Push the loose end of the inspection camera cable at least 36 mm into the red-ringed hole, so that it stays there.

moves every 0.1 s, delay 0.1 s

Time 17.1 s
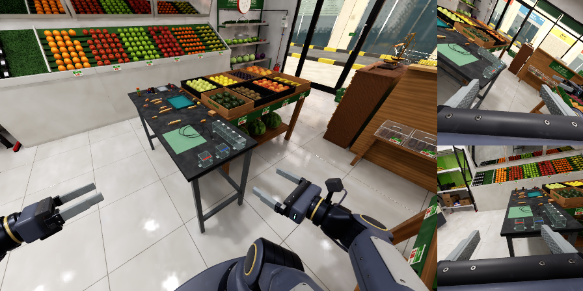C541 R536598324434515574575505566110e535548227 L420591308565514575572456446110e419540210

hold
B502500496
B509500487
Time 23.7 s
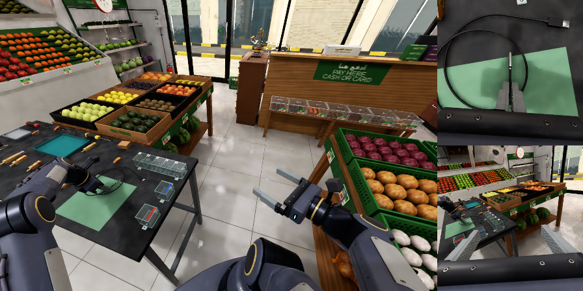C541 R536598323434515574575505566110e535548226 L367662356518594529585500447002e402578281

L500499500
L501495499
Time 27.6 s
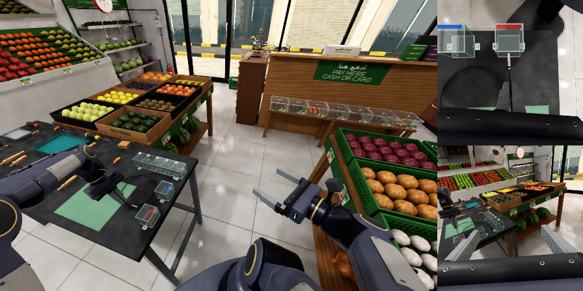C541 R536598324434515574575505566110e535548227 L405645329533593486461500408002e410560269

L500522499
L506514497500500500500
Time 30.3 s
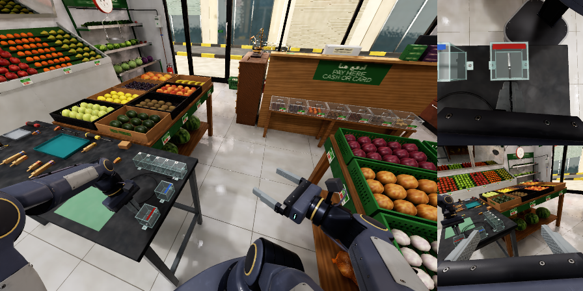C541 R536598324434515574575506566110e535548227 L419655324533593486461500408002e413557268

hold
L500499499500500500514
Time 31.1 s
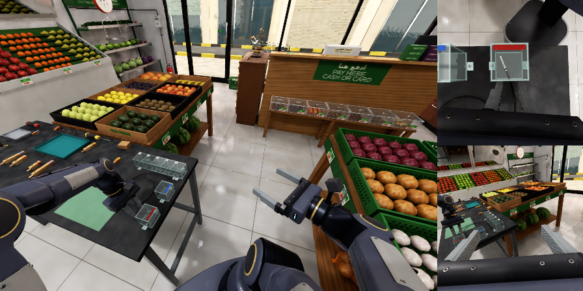C541 R536598324434515574575506566110e535548227 L419655324533593486461500408026e413557268

L493474501
L490463503500500500510
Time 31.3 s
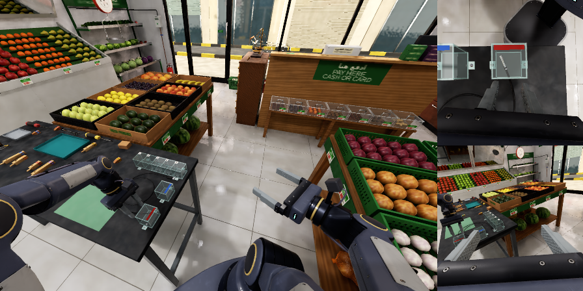C541 R536598324434515574575506566110e535548227 L418650325533593486461500408040e413556267

L488457504
L489461503
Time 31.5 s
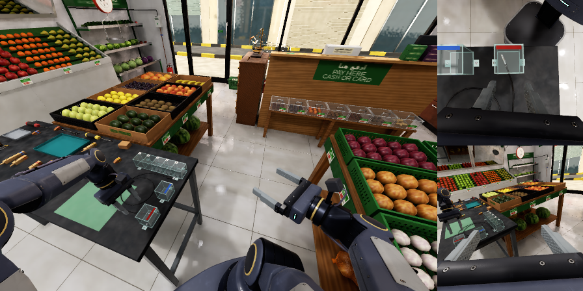C541 R536598324434515574575505566110e535548227 L416643325533593486461500408050e413555265

L493475501
L499491500
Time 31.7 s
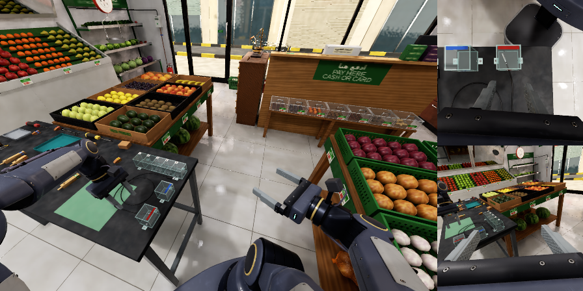C541 R536598324434515574575506566110e535548227 L413635326533593486461500408050e414553264

hold
L501500499
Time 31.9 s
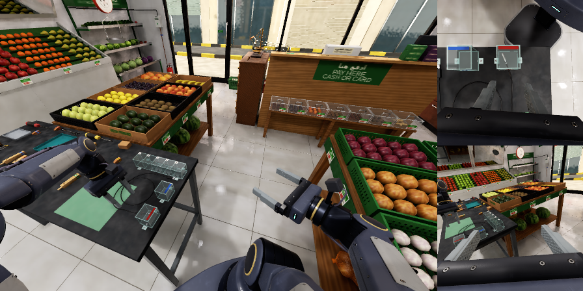C541 R536598324434515574575506566110e535548227 L414634326533593486461500408050e414553263

L500500499
hold
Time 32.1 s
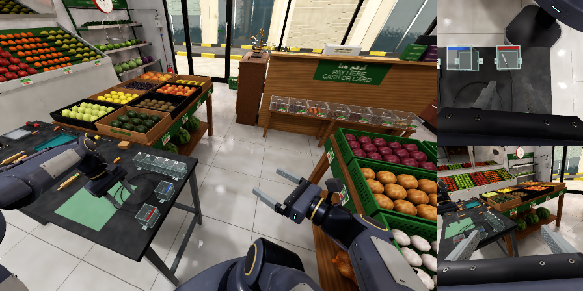C541 R536598324434515574575506566110e535548227 L414634326533593486461500408050e414553263

hold
hold
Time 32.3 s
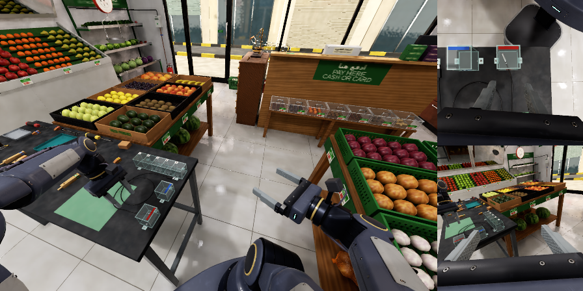C541 R536598324434515574575506566110e535548227 L413634326533593486461500408050e414553263

hold
hold
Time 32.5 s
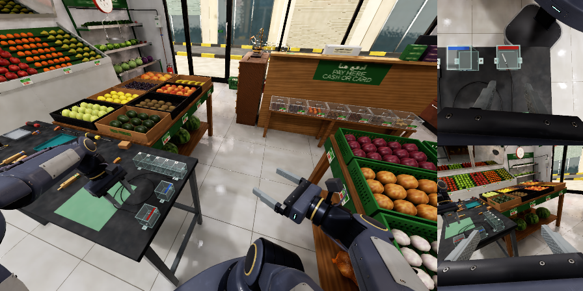C541 R536598324434515574575506566110e535548227 L413634326533593486461500408050e414553263

hold
hold
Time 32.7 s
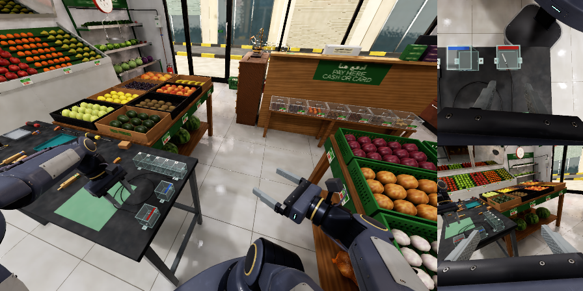C541 R536598324434515574575506566110e535548227 L413634326533593486461500408050e414553263

done
